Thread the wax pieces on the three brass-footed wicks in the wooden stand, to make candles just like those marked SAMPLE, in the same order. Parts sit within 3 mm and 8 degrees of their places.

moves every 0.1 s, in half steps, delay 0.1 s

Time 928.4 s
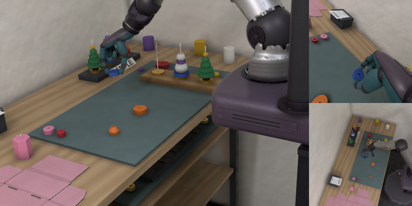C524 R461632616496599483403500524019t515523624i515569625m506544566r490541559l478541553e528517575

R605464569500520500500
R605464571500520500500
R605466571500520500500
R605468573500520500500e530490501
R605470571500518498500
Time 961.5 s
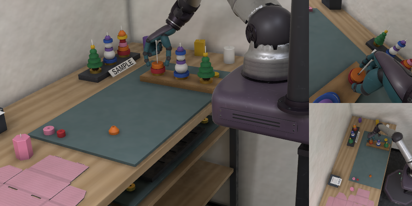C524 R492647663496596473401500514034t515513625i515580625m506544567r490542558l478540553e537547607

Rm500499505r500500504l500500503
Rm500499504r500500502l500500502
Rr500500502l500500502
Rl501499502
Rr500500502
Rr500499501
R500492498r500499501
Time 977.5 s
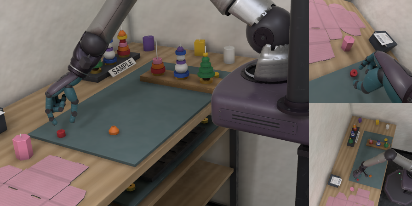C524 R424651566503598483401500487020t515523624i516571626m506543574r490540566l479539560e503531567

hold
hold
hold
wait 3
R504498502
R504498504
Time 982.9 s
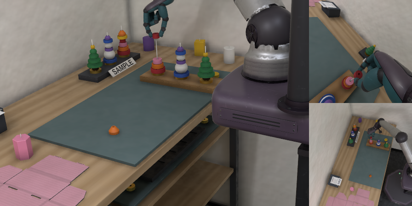C524 R493620663498598482401500513010t515529624i515562625m507545563r490542556l478541551e538529595

hold
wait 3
R500498496e492500497
R499498494
hold
R500498496
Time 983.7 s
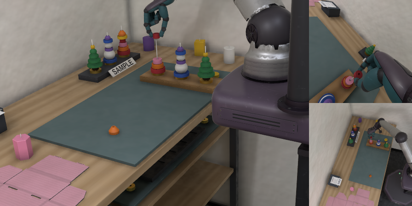C524 R493620663498598483401500514010t515529624i515562625m507545563r490542556l478541551e538530595

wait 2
R500502498
R498506498
R498510498
R500512498
R502514498
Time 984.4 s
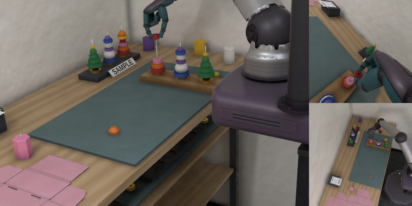C524 R492621663498598482401500513010t515529624i515562625m507545563r490542556l478541551e537530596

R502518498
R502524498
R500534498
R502552498
R502566498
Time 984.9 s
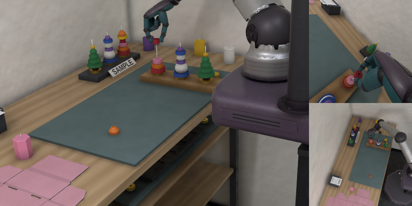C524 R492626663498598482401500513010t515529624i515562625m507545563r490542556l478541551e537532597

R502562498
R502548498
R500528498
R502518496t500506499i501494499r500501500
Rt500502500i500498500
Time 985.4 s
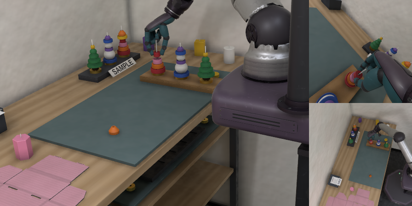C524 R492637663498598482401500513010t515529624i515562625m507545563r490542556l478541551e537537601

R502504498t500499500i500501500r500499500
Rt500497500i500503500r500499500
Rt500495500i500505500
Rt501493500i500508500m500501503r500499504l500500503
Rt501496500i500506500m500499506l500499503
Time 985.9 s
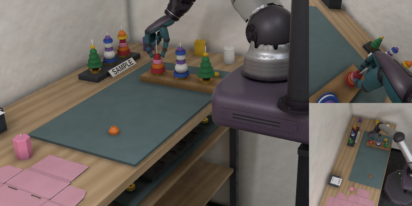C524 R492639663498598482401500513015t515526624i515566626m507545563r490542556l478541551e537538601

Rm500500506r500499507l501498506
Rm500500506
Rm500500506r500500504l500500503
Rl500500502
Rr500500502l500500502
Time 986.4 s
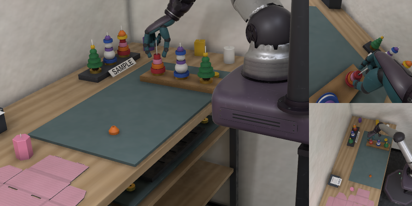C524 R492639663498598482401500513022t515522624i515572626m507544571r490540564l479539557e537538601

hold
hold
R502486498t500492500i500507500
R502472498
R502448498
R508428497
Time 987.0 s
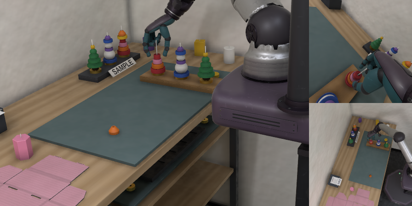C524 R492637663498598482401500513029t515517624i515577626m507544574r490540566l479539559e537537601

R524410496e509456469
R546406496
R576426495
R602460495
R616500493
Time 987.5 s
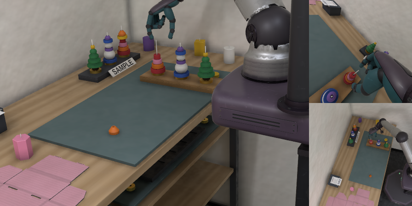C524 R499621663498599483401500514033t515514624i515579626m507544574r490540566l479539559e540528595

R618530493
R614552493
R608566492
R600578493e535528531
R594586493e531536535
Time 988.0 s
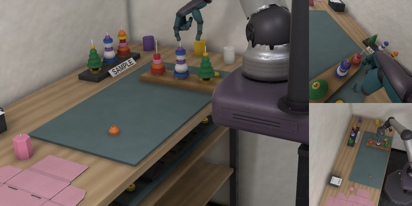C524 R522626661497598483401500514033t515514624i515579626m507544574r490540566l479539559e551527597

R586594494
R576596495
R558586495
R538568494
R520548496
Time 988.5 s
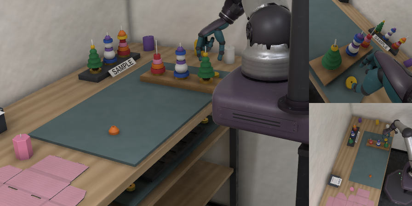C524 R540645660497598482401500514033t515514624i515579626m507544574r490540566l479539559e558536605

R508532497
hold
hold
hold
hold
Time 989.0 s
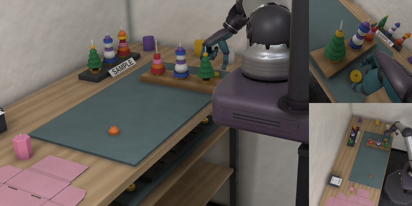C524 R542653660498598482401500513033t515514624i515579626m507544574r490540566l479539559e560541608

R500510496
R498520498t500502500i500498500
R496528498t500506499i500494499m500500499r500500499l500500499
R498526500t500505500i500495500m499500500r500500501l500500501
R500522498t500505500i500494500
R502516498i500496500r500500501
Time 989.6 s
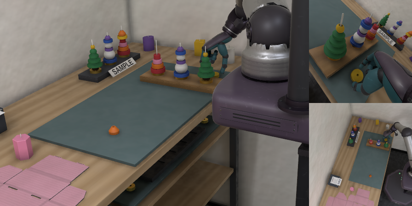C524 R541657660498598482401500513026t515518624i515574625m506544573r490540565l478539559e560543609

Rt500503500i500494500
Rt499500500i500497499
Rt500504500i500494499m500500499r500500498l501500498
Rm501500497r500500497
Rt500506499i500494499l501500497
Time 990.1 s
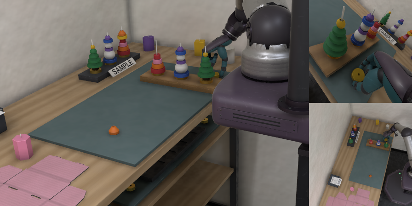C524 R541659660498598482401500513023t516520624i515571625m506544573r490540566l479539560e560545610

Rm500500497r500500497
Ri501494499m500500497r500500497l500500498
R500500496m500500497r500500497l500500498
R500496496
R500488496m500500498r500501498l500501498
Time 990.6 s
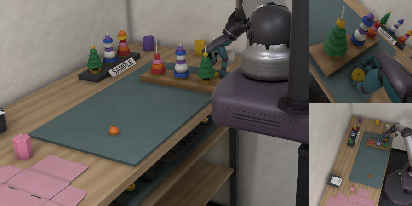C524 R541659661498598482401500513022t516520624i515571625m507544568r490540562l479539556e560545610

R500474496
R500456498e491474485
R492432499t499504499i500495499
R476408498m500500501
R454390498
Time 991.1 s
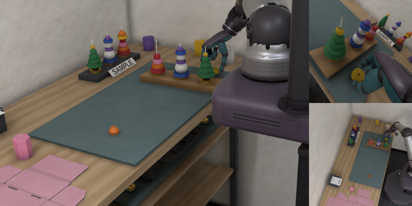C524 R541653660498598482401500514023t515520624i515571625m507544567r490541560l479540554e559541608

R434388500t501505500l500500501
R416398500
R400408501
R390420500
R384428501e447480471
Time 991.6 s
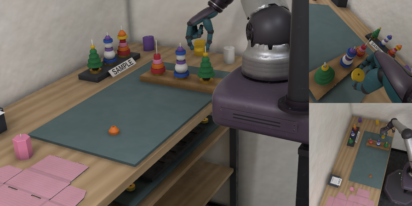C524 R527631661498598483401500514023t515520624i515571625m507544567r490541560l478540555e552529599

R380440501
R376450502
R386466503
R406484501
R434500500
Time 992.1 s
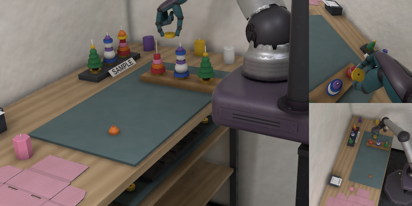C524 R502619663498598482401500513023t516520625i515571625m507544567r490541560l478540555e542527595

R460510498
R482510498t499505499i501496500r499500501
hold
R500502498
hold
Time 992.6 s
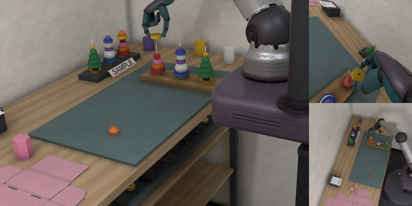C524 R493620663498598482401500513022t515520624i515571626m507544568r490541560l478540555e538529595

hold
R500502498
R498506498
R498510498
R500512498
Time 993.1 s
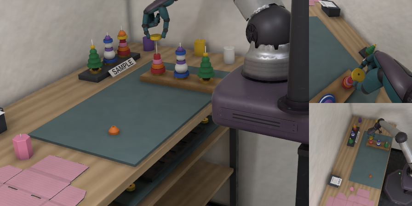C524 R492621663498598482401500514022t515521624i515571626m507544568r490541561l478540555e538530596

R502514498
R502518498
R502520498
R502526498
R502536498
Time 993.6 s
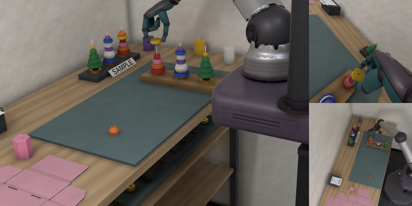C524 R492625663498598482401500513022t515521624i515571626m507544568r490541561l478540555e538531597

R502546498
R500544498
R500534498
R500522498
R502512498t501503499i500496499
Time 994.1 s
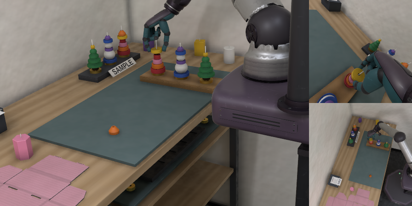C524 R492634663498598482401500513022t515521624i515571626m507544568r490541561l478540555e537535600

R502506498t500501500i500499500
R502504498t500499500i500501500
Rt499497500i500504500
Rt500495500i500505500
Rt500493500i500508500m500500503r500500502l500500502
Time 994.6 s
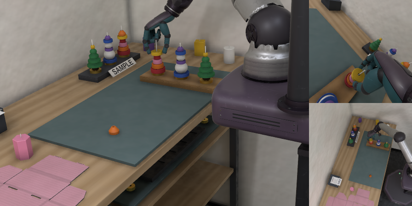C524 R492635663498598482401500513026t515518624i515574626m507544568r490541561l478540555e537536600

Rt500497500i500505500m500500505r500499503
Rm500500505
Rm500500504r500499503l500500502
hold
Rr500500502
Rl501499501
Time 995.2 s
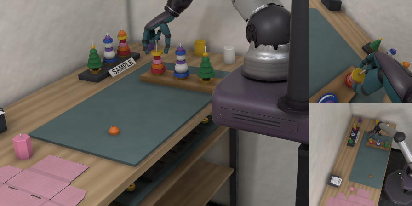C524 R492635663498598482401500513033t515514624i515580626m507544574r490540565l478540558e537536600

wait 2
R502484498e493496493
R499472494
R494462476
R485464451500498500500t500505500i500495499
R476478418500496500500t501505500m500500499
